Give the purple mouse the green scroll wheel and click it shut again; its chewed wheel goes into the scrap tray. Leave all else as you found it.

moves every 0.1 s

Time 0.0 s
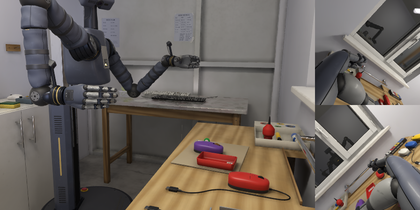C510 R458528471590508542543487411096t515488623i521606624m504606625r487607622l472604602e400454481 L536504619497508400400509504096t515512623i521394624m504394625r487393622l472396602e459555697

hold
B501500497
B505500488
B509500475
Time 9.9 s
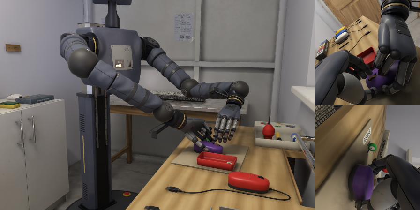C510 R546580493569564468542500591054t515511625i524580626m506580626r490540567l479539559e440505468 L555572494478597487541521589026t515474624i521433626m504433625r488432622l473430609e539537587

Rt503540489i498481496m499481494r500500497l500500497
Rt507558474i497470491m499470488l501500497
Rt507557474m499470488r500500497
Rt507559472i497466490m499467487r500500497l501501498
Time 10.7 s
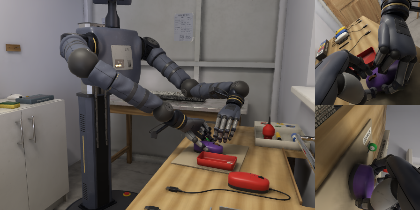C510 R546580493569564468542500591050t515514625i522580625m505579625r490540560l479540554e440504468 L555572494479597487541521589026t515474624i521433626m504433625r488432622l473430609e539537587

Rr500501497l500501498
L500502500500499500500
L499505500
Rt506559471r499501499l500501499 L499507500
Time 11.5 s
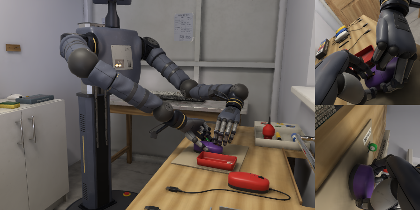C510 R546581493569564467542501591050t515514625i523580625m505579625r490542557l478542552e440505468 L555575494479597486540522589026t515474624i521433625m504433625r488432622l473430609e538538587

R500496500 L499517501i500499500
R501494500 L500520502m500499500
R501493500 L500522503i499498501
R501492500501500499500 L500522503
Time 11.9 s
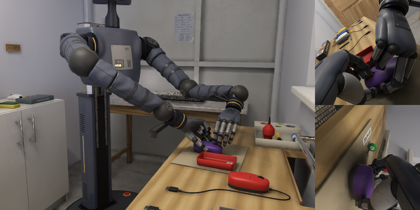C510 R546580493569564467542501591050t516514625i523580625m505579625r490542556l478542551e440504468 L555575493478596484541524588026t515474624i522434624m504432625r488432622l473430609e537538587

L500522503i499497502
Lm500501501
Li499496503
L500522503505499498500
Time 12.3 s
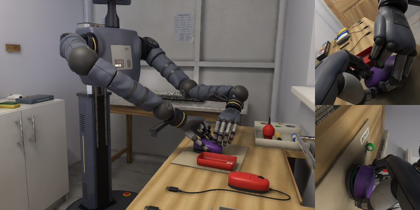C510 R546579493569565468542500591050t517514625i523580625m505579625r490542556l478542551e440503468 L555575493478596483541525588026t515474624i521434624m504432625r488432622l473430609e537539587

R501498500 L500517503i499495503m500501501
R501499500t503559471r500501499 L500510503
L500501502i499494502m500502500
R501498500 L500491501
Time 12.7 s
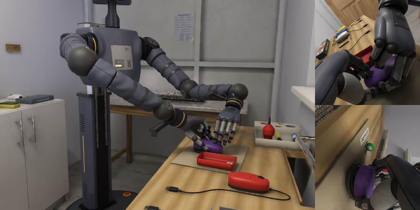C510 R546579493569565468542500591050t515514625i522579625m505579625r490543556l478542551e440503468 L555574494479597486540521589027t515474624i520432626m504431626r488432622l473430609e538539587

R501493500 L501482501
R499489501 L502475501i500496500
R498487500 L505474501i500500499
R499486499 L509476501i501503499
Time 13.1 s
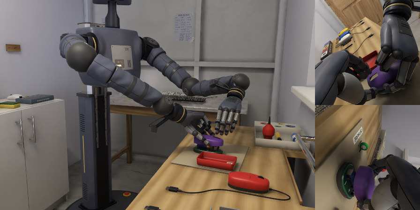C510 R546574493570564468542500591050t511513624i523579625m505579625r490543555l478542551e439500467 L557564494479597487540520589028t515474624i520429626m504433626r488432622l473430609e540536587

R500488500 L509482502m500499500
R501491500 L508487502i501503499
R500495500 L504493501
Rt509559472i498469491m500468488 L501497500
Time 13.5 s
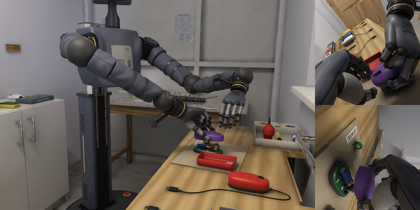C510 R546570493569564468542500591050t511513624i523579625m505579625r490543555l478542551e439496466 L559559495479597487540520589027t515474624i521433625m504432626r488432622l473430609e542533587

hold
R500500500
hold
Lt500502500i500496501m500502499
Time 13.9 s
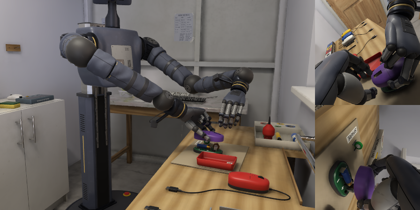C510 R546570493569564468542500591050t511513624i523579625m505579625r490543555l478542551e439496466 L559559495479597487540520589027t515474624i521433625m504432626r488432622l473430609e542533587

Lt499511502i498486503m501512490r500507496l500502499
Rt510559472 Lt500525501i496473501m501520474r501520482l504517492
Lt500533499i494468498m502522457r502528462l507530475
Lt501528497i496475496m501512462r502521455l506528458
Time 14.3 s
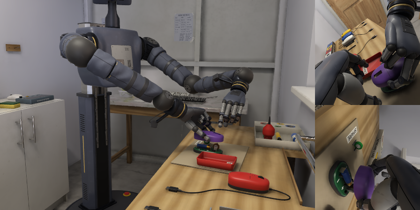C510 R546570493569564468542500591050t513513625i523579625m505579625r490543555l478542551e439496466 L559559495479597487540520589058t515502626i517402626m505456591r489458594l478455594e542533587

Lm501502478r501508464l502513460
Lm501500491l500502478
Lm500500496r500498494l500498491
Lr500499497
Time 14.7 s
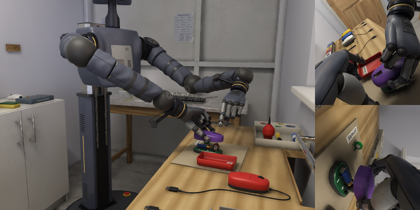C510 R546570493569564468542500591050t513513625i523579625m505579625r490543555l478542551e439496466 L559559495479597487540520589072t515512623i516394624m506456575r490460567l479461562e542533587

R497498497 Lt500493502i499507502l500500497
R491493489 Lt500489502i499512502r500500499
R484489479 Lt500489501i500515501
R476489469 L499500500499500497500t500489500i500512500
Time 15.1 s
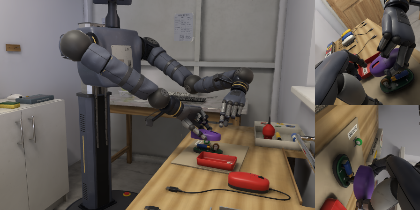C510 R541567486570564468542500591050t513513625i523579625m505579625r490543555l478542551e436491465 L560559495480597487540520589054t516501625i515408626m506456575r490460566l478461560e542533587

R471490462t510559472i498468491 L498500500499500495500t500491499i500510499
R470492459 L497499500499499493500t500490500i500512500
R470493458 L496499500498499491500t500489500i500513500
R470494457e477487497 L496500501497499490500t500488500i500513500
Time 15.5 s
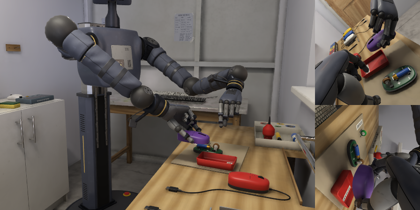C510 R529564470570564468542500591050t517513625i523579625m505578625r490543555l478542551e426481463 L559559494490598485542518589037t515491625i515421625m506456575r490460566l478461560e542536589

R470494458e475493497 L496499501497499489500t500490500i500512500
R471494460e473500497 L496499500498499489500t500491500i500511500
R475494465t504559472m500470488e476503498 L495500499498499489500t500491500i500505500e502505510
R482497474e483504499 L495501499497499489500t500490500i500504500e506502513
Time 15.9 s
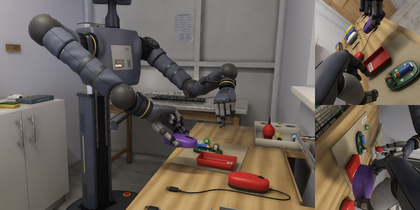C510 R515561451570564468542500591050t517513625i523579625m505578625r490543555l478542551e415480461 L557559494509598481543513589018t515477625i515433625m506456574r490460566l478461560e542539593

R489498485e490503499 L495502500497499489500t500496499i500506499e506502513
R496499494e495501500 L495504500497499489500t502479494i504525492m500500497r500500498l501499498
Re500500500 L494505499498499489500t500496499i500503499m501500500r501500500l501500500
L494505498498499489500t501480494i502515494m500500498r500500498l501499499
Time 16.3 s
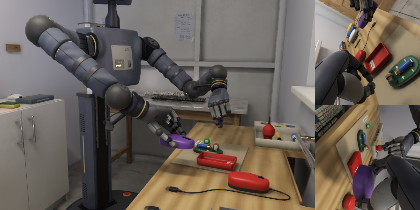C510 R514561448569564468542500591050t516513625i523579625m506578625r490543555l478542551e412481461 L556560494526594478543509590000t516464622i517447622m506456573r490460565l479461559e542541598

L493506497497499489500t498508503i497486504m500500502r500500501l500500501
L492508498497499488500
L493508498498498488500t499510503
L493508497498498489500
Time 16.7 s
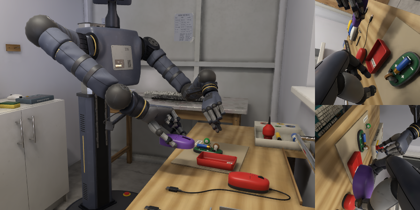C510 R514561448569564468542500591050t516513625i523579625m506578625r490543555l478542551e412481461 L553563492543587475543505590009t515470624i515436625m506456575r490460566l478461559e540544600

Rt504559472i498469491 L492508497497499489500
L493507498497499489500
L494507499498499489500
L495506498498499490500
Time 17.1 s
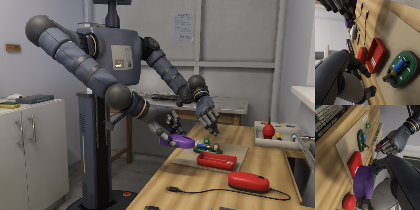C510 R514561448569564468542500591050t514513625i523579625m506578625r490543555l478542551e412481461 L551566491556578473542501591010t515471624i515436625m506456575r490460566l478461559e537548601

L496508498498499493500
L498512498
L499514498
L501512498
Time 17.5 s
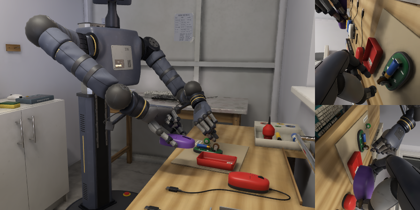C510 R514561448569564468542500591050t513513625i523579625m506578625r490543555l478542551e412481461 L550571490561574472541500591010t515471624i515436625m506456575r490460566l478461559e534551602

L501508499
L501504500
hold
hold
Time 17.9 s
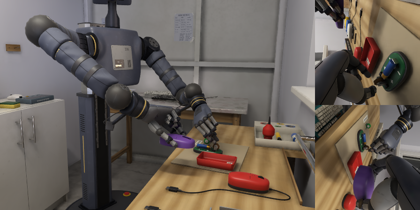C510 R514561448569564468542500591050t513513625i523579625m506578625r490543555l478542551e412481461 L550573490561574472541500591010t515471624i515436625m506456575r490460566l478461559e534551602

Rt507558473m499470488 L502503500500502499500
L503506500
L502507499500501500500
Rt508559472 L500506499
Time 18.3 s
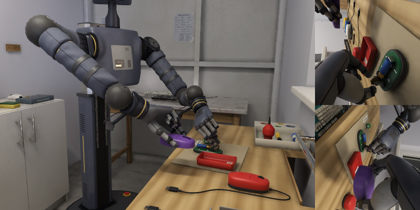C510 R514561448569564468542500591050t513513624i523579625m505578625r490543555l478542551e412481461 L551575490561574471543500590010t515471624i515436625m506456575r490460566l478461559e534551602

L500503500
Rt508560471i498468491m500469488
hold
L499500500t500496500i500504500
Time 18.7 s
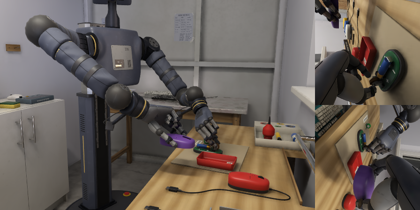C510 R514561448569564468542500591050t514513624i522579625m504578625r490543555l478542551e412481461 L551576490561574471543500590010t515471624i515436625m506456575r490460566l478461559e534551602

Lt500495500
Lt500495500i500505500
Lt500495500i501505500
Lt500496500i501505500
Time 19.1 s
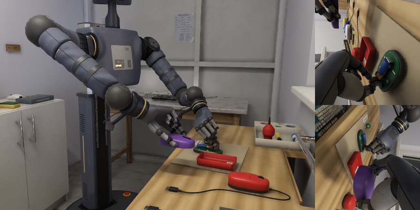C510 R514561448569564468542500591050t514513624i522579625m504578625r490543555l478542551e412481461 L551576490561574471543500590001t515465625i516442626m506456575r490460566l478461559e534551602

Lt500495500i501505500
Lt500501500i500505500
Lt500498499i500502499
Lt501494498i501504498m500500497r500500498l500500499
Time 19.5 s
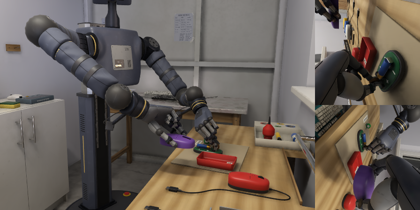C510 R514561448569564468542500591050t514513624i522579625m504578625r490543555l478542551e412481461 L551576490561574471543500590000t515465625i516445626m506456575r490460566l478461559e534551602

Lr500500497l501500497
Lt501493499i501504499m500500497
Li500505499m500500497r500500497
Lm500500497r500499498l500499498
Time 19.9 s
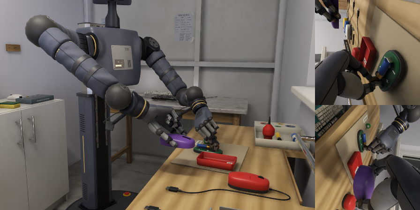C510 R514561448569564468542500591050t514513624i522579625m504578625r490543555l478542551e412481461 L551576490561574471543500590000t515463625i516444626m506456571r490460562l479461557e534551602

L500499500m500500497
L500493500
L500486499
L500479496
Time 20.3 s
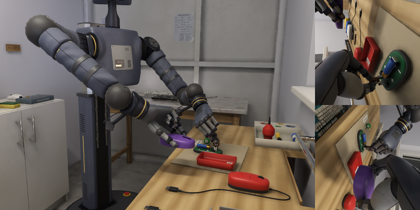C510 R514561448569564468542500591050t514513624i522579625m504578625r490543555l478542551e412481461 L551572489561574471543500590000t515463625i516444626m506456568r490459561l479460555e535550602

L498477489
R499500500 L494486473500500499500
L492496458
L491502452499500499500
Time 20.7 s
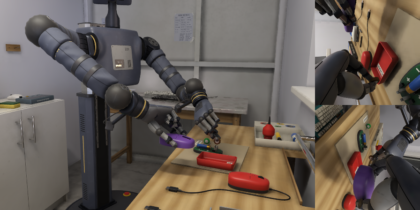C510 R514561448569564468542500591050t514513624i522579625m504578625r490543555l478542551e412481461 L549567475561574471543500590000t515463625i516444626m506456568r490459561l479460555e533546590

L490505456499501498500e486482462
L493509470e494483475
Rt506560471 L497512485e500488487
L500509495e502495496
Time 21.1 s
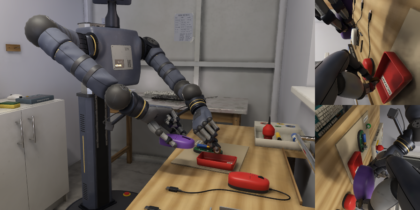C510 R514561448569564468542500591050t514513624i522579625m504578625r490543555l478542551e412481461 L546571464562572470544499590000t515463625i516444626m506456568r490459561l479460555e529539578

Le501499499
L500500500
hold
L500502500
L500508500e502498500
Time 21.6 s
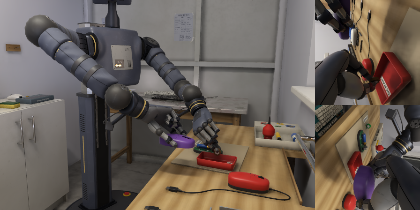C510 R514561448569564468542500591050t513513624i522579625m504578625r490543555l478542551e412481461 L546572464562572470544500590000t515463625i516444626m506456568r490459561l479460555e530538578

L500514500e504497500
L501516500500499500500e501500500
L500515500t500496499i501504499r500500499e497503500
L499510501t500499500i500501500r500500499e497502501
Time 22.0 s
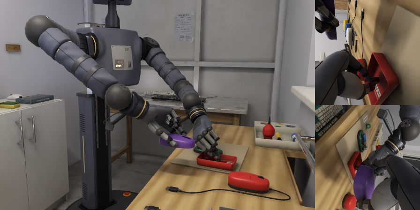C510 R514561448569564468542500591050t513513624i522579625m504578625r490543555l478542551e412481461 L547579464562572471543500590000t515463625i516444626m506456568r490459561l479460555e530538578

Lt500501500i500499500r500500501
Lt500502500i499498500r500500501
L501500500t501503500i500497500
Lt500504500i499495500
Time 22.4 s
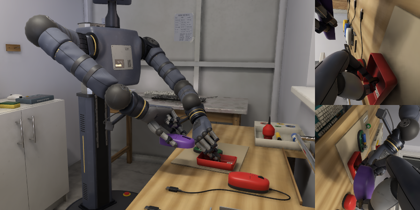C510 R514561448569564468542500591050t513513624i522579625m504578625r490543555l478542551e412481461 L547579464562572471543500590002t515466625i516442626m506456568r490459562l479460555e530538578

Lt500509499i499490499m500500502r500500502l500500502
Lt500507499i499492499
Lm500500502
Lt500501500i500499500m500500502r500500502l500500502
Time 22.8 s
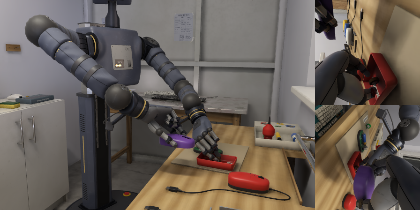C510 R514561448569564468542500591050t513513624i522579625m504578625r490543555l478542551e412481461 L547579464562572471543500590013t515473624i515433625m506456571r490459564l478460558e530538578

Lm500500502
Lm500500502r500500502
Lm500500502l500501501
Lm500500502
hold
L500498500
L500489500l501500500
L500480503
